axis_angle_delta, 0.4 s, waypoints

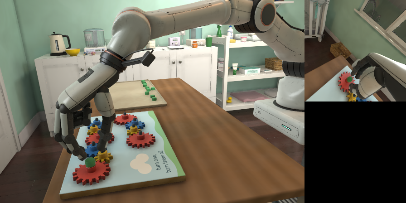R 866 286 85, -1 0 -100, 96 27 -1, 26, tips 21 43 176, 34 90 178, 8 91 178, -14 57 93, -30 56 82. Base. Camera 797 786 348, -15 -94 -31, -98 18 -5

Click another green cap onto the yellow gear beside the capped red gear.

position: -3.9 -8.4 0.7; rotation: 0.02 0.00 -1.00 4.6; gripper: 2.6; thumb: 0.0 0.0 0.0; ring: 0.0 0.0 0.1; little: 0.1 0.0 0.3
base: 0.0 0.0 0.0
